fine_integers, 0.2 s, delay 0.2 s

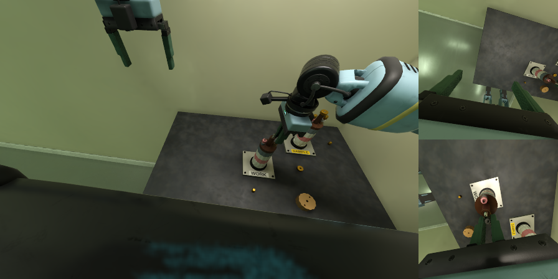R 444 -182 195, 0 0 -100, 100 -1 0, 13. L 484 217 395, 0 0 -100, 0 -100 0, 110. Base. Camera 125 10 556, 61 8 -79, 13 -99 0
44371,-18192,19503,-22331,-22064,-25,1270,48435,21729,39491,31411,25,-2,11000,0,0,0

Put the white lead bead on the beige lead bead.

44379,-18178,18542,-22331,-22063,-25,21,48438,21736,39484,31410,25,-4,11000,-4,9,-1
